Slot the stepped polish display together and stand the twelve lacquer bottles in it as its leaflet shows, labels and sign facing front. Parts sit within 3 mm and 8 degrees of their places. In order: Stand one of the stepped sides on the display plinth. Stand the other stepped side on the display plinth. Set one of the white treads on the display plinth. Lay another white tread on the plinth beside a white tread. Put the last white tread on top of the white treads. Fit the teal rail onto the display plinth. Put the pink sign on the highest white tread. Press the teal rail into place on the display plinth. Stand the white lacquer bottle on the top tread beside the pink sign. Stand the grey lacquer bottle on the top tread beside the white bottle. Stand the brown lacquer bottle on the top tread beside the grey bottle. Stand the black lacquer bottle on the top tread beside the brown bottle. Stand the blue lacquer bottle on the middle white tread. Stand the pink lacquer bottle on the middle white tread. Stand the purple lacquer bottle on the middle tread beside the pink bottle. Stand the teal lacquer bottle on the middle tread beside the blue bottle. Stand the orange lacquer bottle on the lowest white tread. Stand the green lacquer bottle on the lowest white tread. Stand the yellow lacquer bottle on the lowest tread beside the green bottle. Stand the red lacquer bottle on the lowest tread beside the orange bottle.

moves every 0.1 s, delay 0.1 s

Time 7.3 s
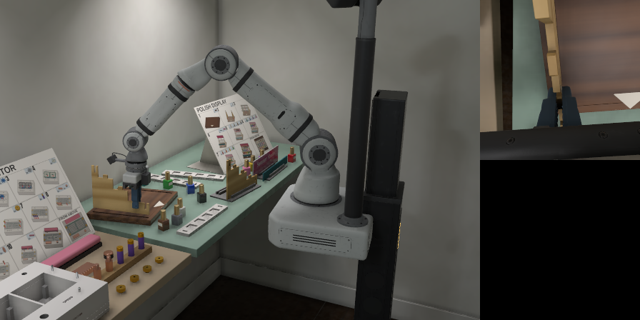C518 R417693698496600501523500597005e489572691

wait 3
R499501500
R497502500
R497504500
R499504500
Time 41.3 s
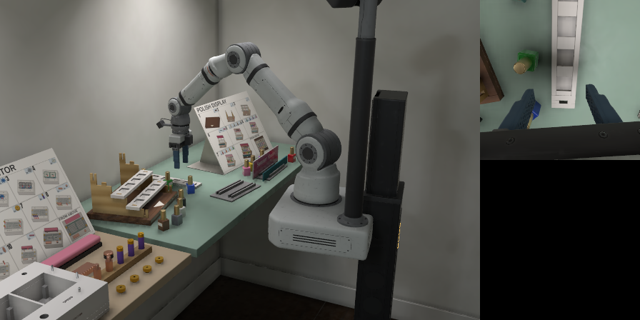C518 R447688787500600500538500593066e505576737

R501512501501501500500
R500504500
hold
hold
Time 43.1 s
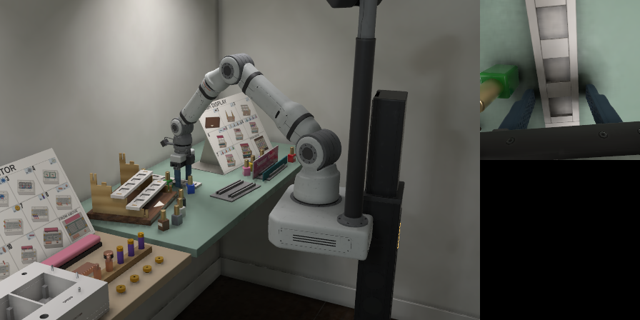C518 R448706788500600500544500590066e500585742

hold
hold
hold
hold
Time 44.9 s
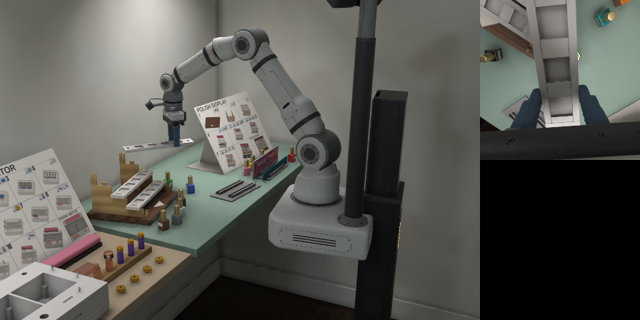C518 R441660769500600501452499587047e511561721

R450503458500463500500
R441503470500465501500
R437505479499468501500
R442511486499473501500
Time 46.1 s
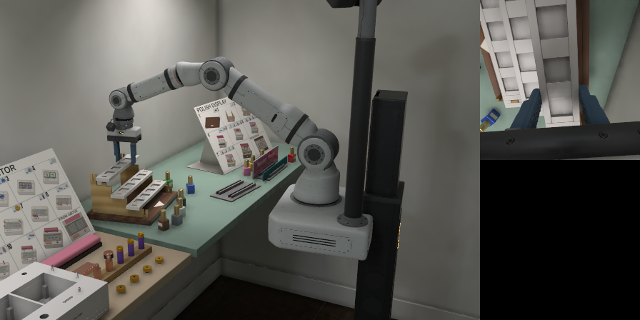C518 R401670746500600501403500523047e485584715

hold
R499501501500501500500
R498503501500502500500
R499503500500501500500
R500501500500499500500
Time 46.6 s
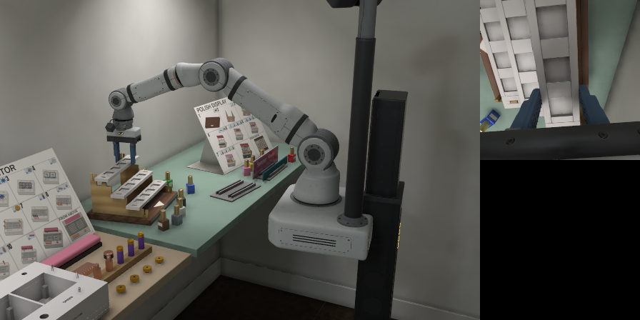C518 R401671747500600501403500524047e485585715

R500501500
R500503500
R500506500
R501507499
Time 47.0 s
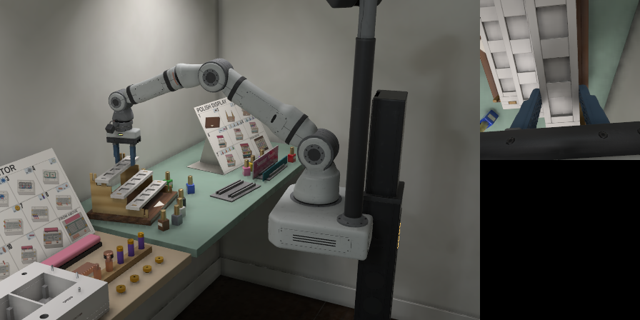C518 R401672747500600501403500523047e484586715

R501505500
hold
R500499500
hold
hold
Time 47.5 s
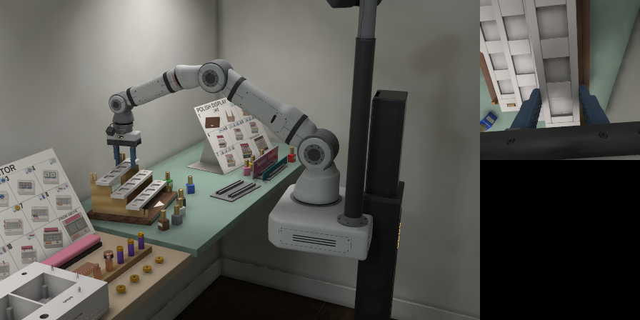C518 R401674747500600501403500523047e484586715

R500502500
R500504500
R500505500
R500503500
hold
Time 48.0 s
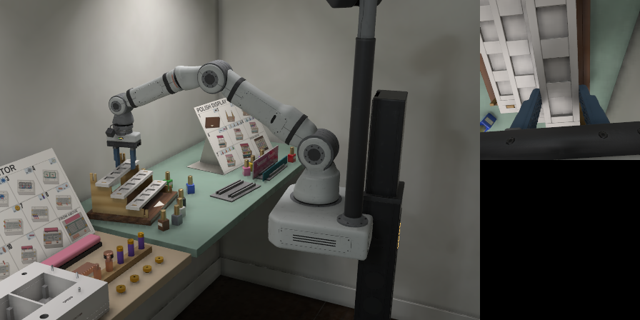C518 R401676747500600501403500523047e483587715

hold
R501501500500500500519
hold
hold
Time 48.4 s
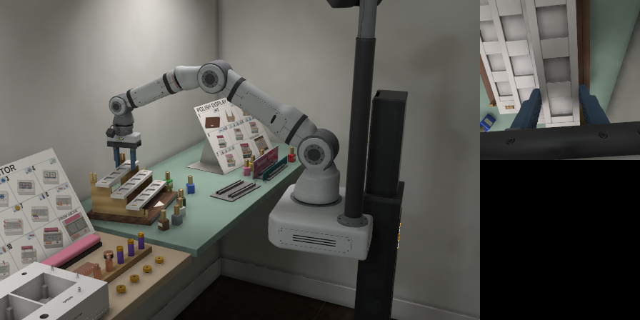C518 R401676747500600501403500523048e484587715

hold
hold
R500499500
hold
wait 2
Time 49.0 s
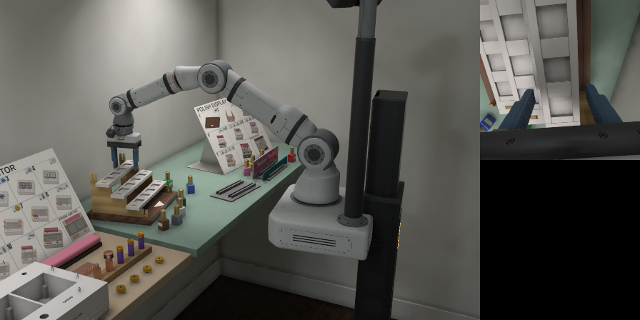C518 R401676747500600501403500523066e484587715

R501493500500500500460
R503487499500501500460
R511482499500504500460
R523483499500510500460
R539485505500519500468
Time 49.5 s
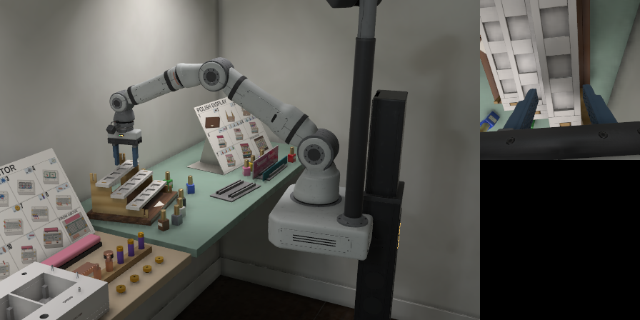C518 R403672747500600501403500525054e485584715

R553488513500526500500
R560494522500533500500
R561499526500538500500
R560503529500542499500
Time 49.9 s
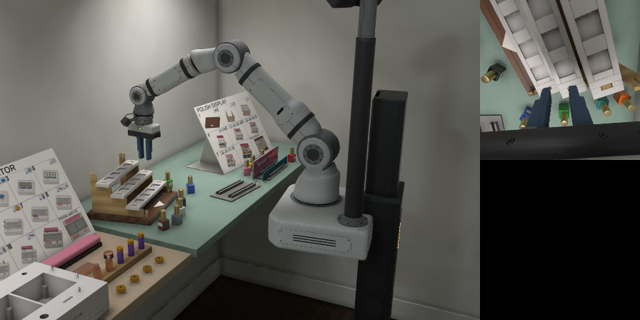C518 R421667751499600501417499556022e498569715

R560504530500544499500
R559505531500546499500
R559505531500549500500
R559505531500550500500
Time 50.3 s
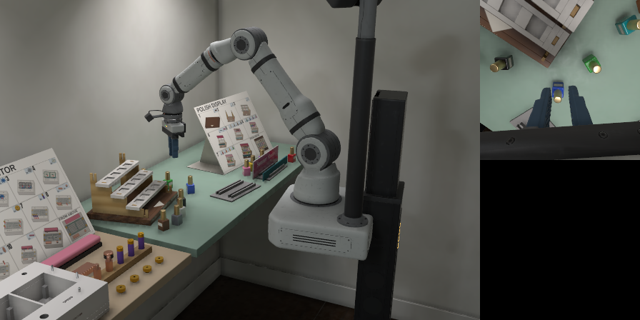C518 R446669763500600500464499593022e511560720

R560505530500551499500
R560506530500552499500
R559506531500552499500
R559505531500551500500
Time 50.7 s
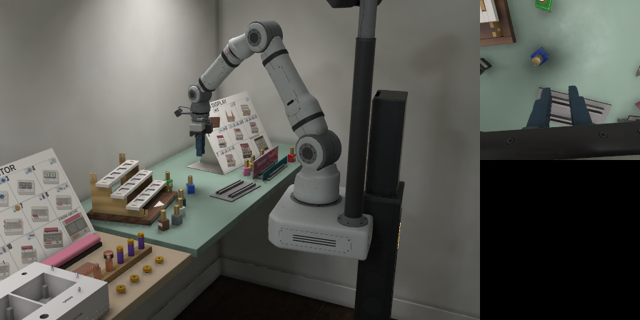C518 R470671775500600500533500594022e523555724

R558505531500551500500
R559505530500550499500
R559505531500548499500
R559506531500545499500
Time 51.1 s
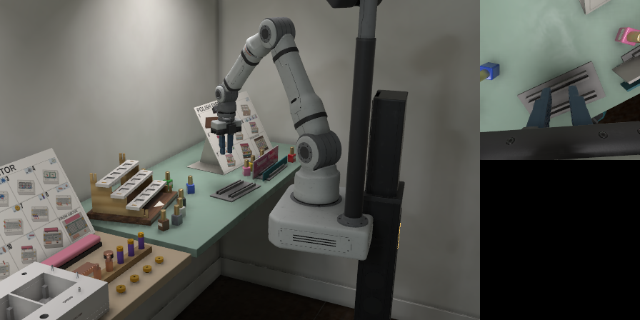C518 R493674788499600500587501549022e534554730

R559507531500543499500
R558512530500540499500
R555517529501536499500
R547525525501530499500
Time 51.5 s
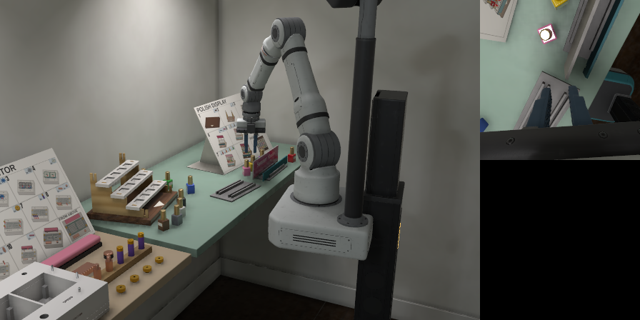C518 R517677800500600500600500491022e543555737

R537531520501524500500
R521530511500514500500
R509523505
R501511501
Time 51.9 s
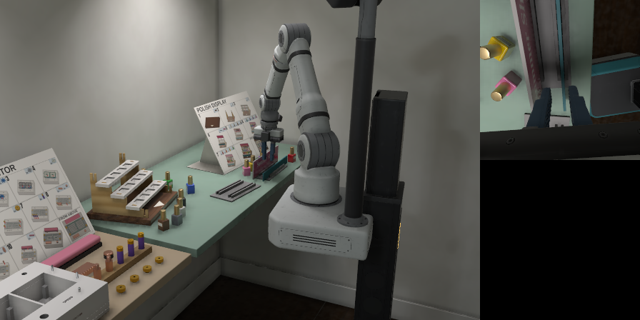C518 R533688808500600500591500458022e549560747

R500504500
hold
hold
hold
R501506499
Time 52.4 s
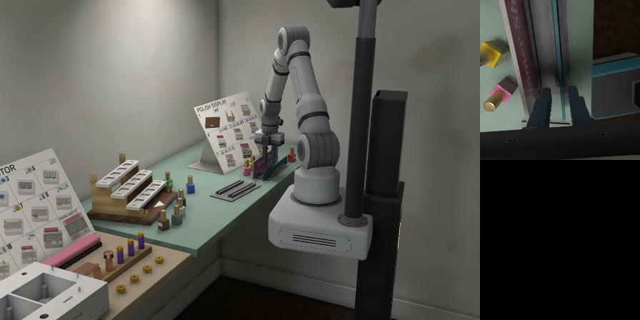C518 R533691808500600500590500457022e548562749

R502512499500501500500
R502516499
R501514500
R501509499
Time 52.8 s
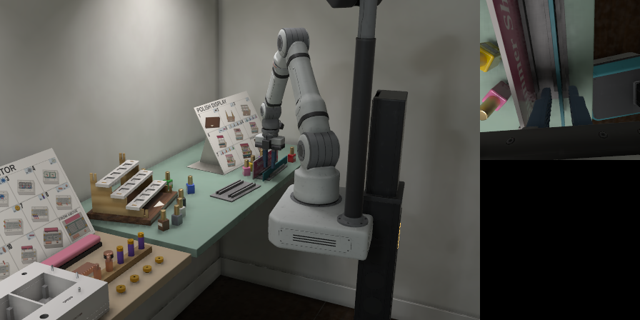C518 R534696808500600500590500457022e548564751

hold
R500500500
hold
hold
R500500500500500500478
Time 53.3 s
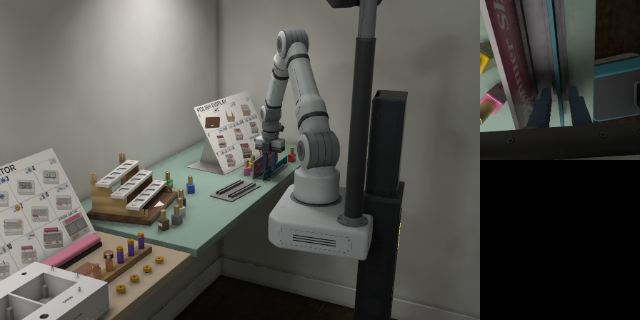C518 R534697808500600500590500457022e548565752

hold
hold
hold
hold
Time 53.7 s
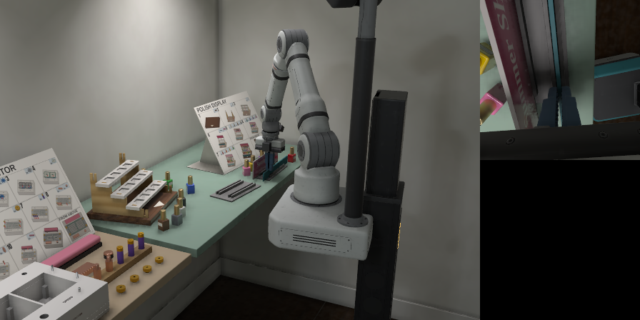C518 R534697808500600500590500457004e548565752

hold
hold
hold
R500492500
R499482499
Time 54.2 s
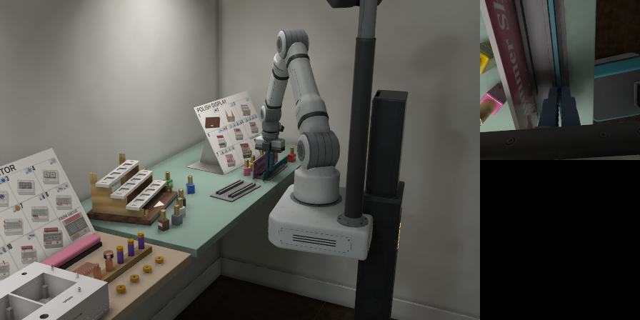C518 R534697808500600500590500457004e548565752

R496465496
R490454490500499500500
R479450480500498500500
R468456469499498500500
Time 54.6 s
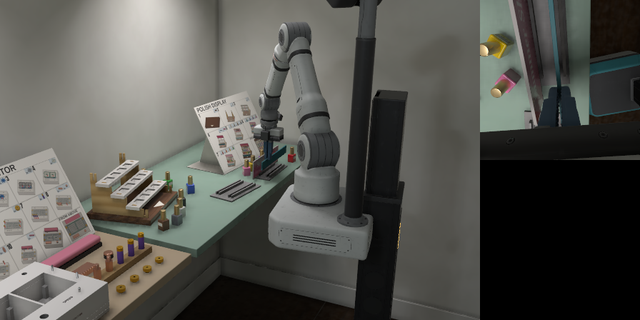C518 R531683805500600500590500457004e549558744

R459467461499498500500
R455477457498497500500
R453486455498497501500
R451492454498497501500
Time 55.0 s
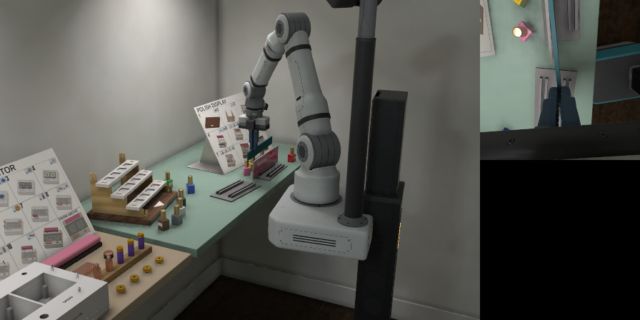C518 R515670790500600499592499461004e545550729

R451497453499497501500
R451499453499497501500
R451501453499497501500
R451502453498497501500
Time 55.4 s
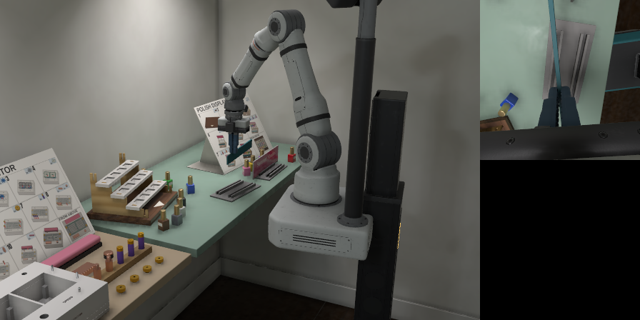C518 R495669771499600498593500464004e539547719

R450503453498497501500
R450503454498497501500
R450503454499497501500
R450503453499497501500
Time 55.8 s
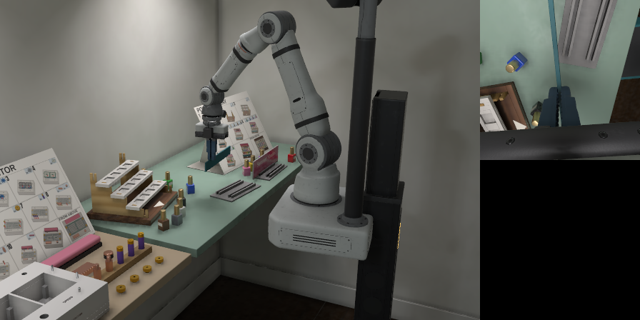C518 R475669752499600496595500468004e531548713

R450503453498497500500
R450503453498497500500
R450503454498497501500
R450503453499497501500
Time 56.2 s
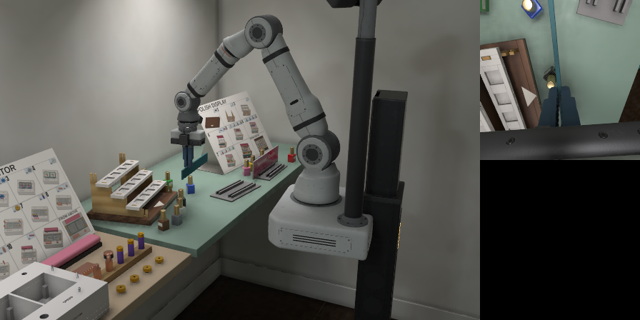C518 R455670733499600495596499472004e521550707

R450505453499497501500
R451508454
R455514458499498501500
R462519465
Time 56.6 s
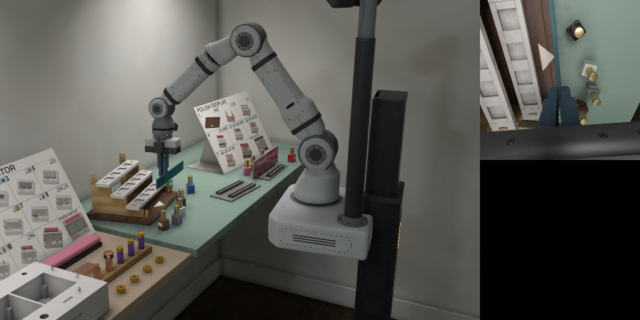C518 R436673715499600494597500476004e509556701

R475522478
R489520490
R498512498
hold
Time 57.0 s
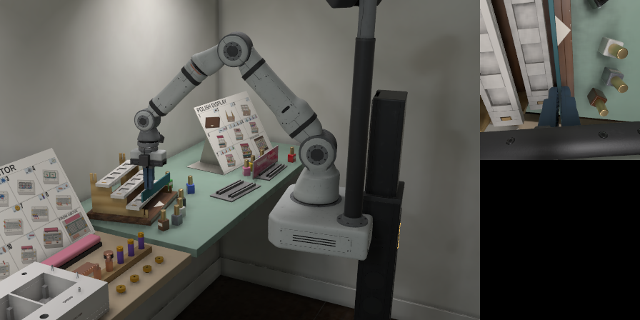C518 R427681707499600493597500477004e500563697

hold
hold
R499502502496500501500
R498505503493500502500
R499507503493500501500
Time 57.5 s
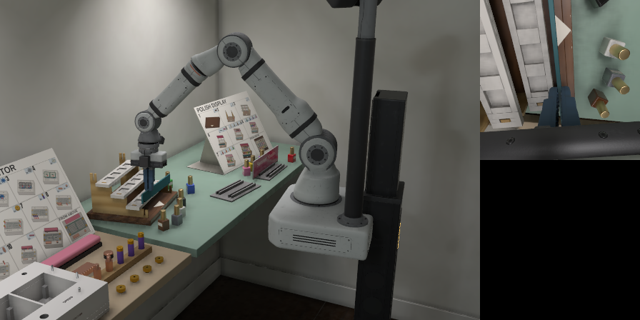C518 R427681707498600491597500477004e499563698

R500507500
R501505499
R502503499
R503501499
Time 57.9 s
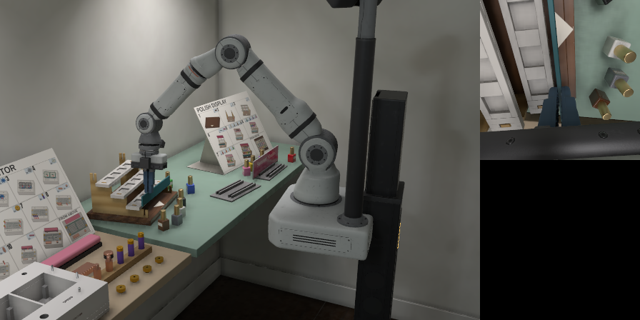C518 R427684708497599486597500477004e498565700

R503501499
hold
R501501500500501500500
R500502500
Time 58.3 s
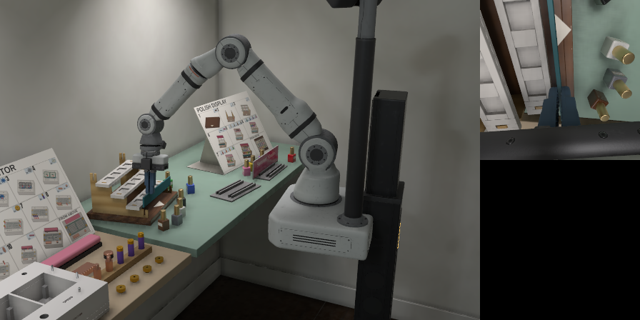C518 R428684707497599486597500477004e498565700

R499503500
R498502500
R499501500
hold
